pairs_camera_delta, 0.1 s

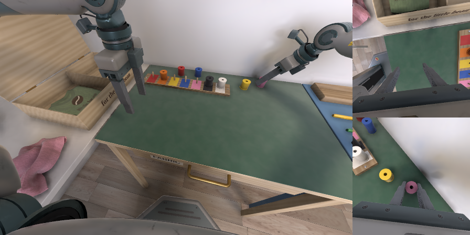R 425 -181 638, -24 27 93, 86 -39 34, 37. L -130 -57 417, 0 65 76, 24 -74 63, 80. Base. Camera 1193, 0 -65 -76

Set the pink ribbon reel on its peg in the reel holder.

R: position x=+0 y=-2 z=-2 grip=-4 | L: position x=+0 y=+0 z=+0 | base forward=+0 left=+0 turn_left=+0.0
